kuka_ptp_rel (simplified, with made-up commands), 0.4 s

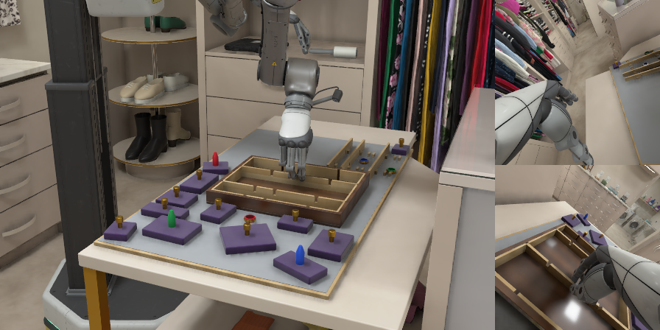R joints 78 53 -132 111 66 -68 -169, 486 -402 45, 3 2 -100, -28 -96 -3, 0, tips 18 44 133, 24 61 134, 5 58 131, -11 43 71. L joints 33 35 -58 141 12 -110 76, 475 105 242, 0 0 -100, -100 0 0, 104, tips 9 10 133, 25 -112 135, 6 -113 135, -11 -113 131. Torso joints 785. Base. Camera 367 -1716 563, 0 94 -35, 100 0 0

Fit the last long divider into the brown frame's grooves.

R: PTP_REL {A1 -0.07, A2 0.04, A3 -0.03, A4 0.05, A5 -0.13, A6 0.02, A7 0.09}
R: GRIP(17.5)
R: SET_thumb({thumb_x -5.9, thumb_y -34.5, thumb_z 9.2})
R: SET_index({index_x -1.9, index_y 23.0, index_z 4.7})
R: SET_middle({middle_x -2.9, middle_y 20.7, middle_z 5.4})
L: PTP_REL {A1 -0.01, A2 0.00, A3 -0.02, A4 0.05, A5 -0.03, A6 -0.04, A7 0.01}
